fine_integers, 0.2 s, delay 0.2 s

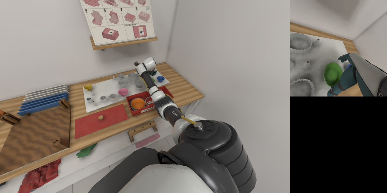R 578 -528 75, -1 0 -100, 59 -81 -1, 96, tips 15 -13 123, 24 106 124, 6 106 126, -10 40 66, -21 39 59. Base. Camera 69 -55 608, 51 -43 -75, -63 -78 2
57810,-52772,7535,-29814,-9753,82,9600,1505,-1279,12282,2369,10595,12418,616,10577,12585,-965,4048,6629,-2132,3913,5925,0,0,0

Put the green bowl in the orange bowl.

57843,-52839,7239,-29863,-9780,31,9600,1507,-1225,12304,2365,10577,12446,622,10593,12583,-965,4048,6595,-2115,3958,5880,0,-2,-1
